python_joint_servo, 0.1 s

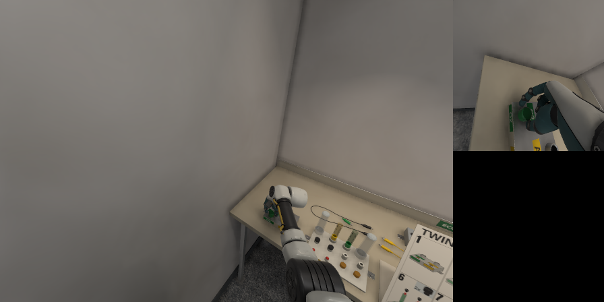R joints 49 -6 43 11 -58 -25, 676 -129 55, 0 0 -100, 91 42 0, 8, tips -1 30 124, 32 61 125, 7 45 70, -10 41 63, -22 40 56. Torso joints 439. Base. Camera 84 10 719, 86 12 -49, 14 -99 0
arm.servo_j([0.855, -0.098, 0.747, 0.191, -1.005, -0.432])
arm.gripper.move(0.008)
arm.move_thumb(-0.001, 0.030, 0.124)
arm.move_index(0.032, 0.061, 0.125)
arm.move_middle(0.007, 0.045, 0.070)
arm.move_ring(-0.010, 0.041, 0.063)
arm.move_little(-0.022, 0.040, 0.056)
torso.move(0.439)
base.move(0.000, 0.000, 0.000)

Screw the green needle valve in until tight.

arm.gripper.move(0.000)
arm.move_thumb(0.009, 0.043, 0.123)
arm.move_index(0.025, 0.048, 0.121)
arm.move_middle(0.007, 0.044, 0.069)
arm.move_little(-0.021, 0.040, 0.056)
